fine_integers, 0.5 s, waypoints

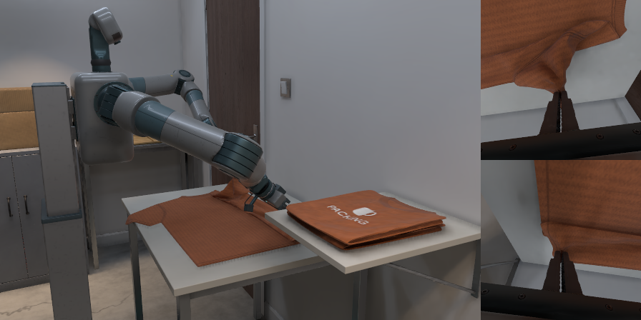R 631 -331 862, 69 0 -73, 0 100 0, 4. L 619 141 925, 55 0 -84, 0 100 0, 4. Base. Camera -120 -1531 1411, 40 89 -23, 91 -41 -1
63056,-33120,86192,-33,23821,-47,410,61857,14084,92500,-54,25591,-29,394,0,0,0

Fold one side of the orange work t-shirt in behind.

65913,-33013,85752,-26,26389,16,0,68593,14179,90786,-91,26862,-115,0,0,1,0
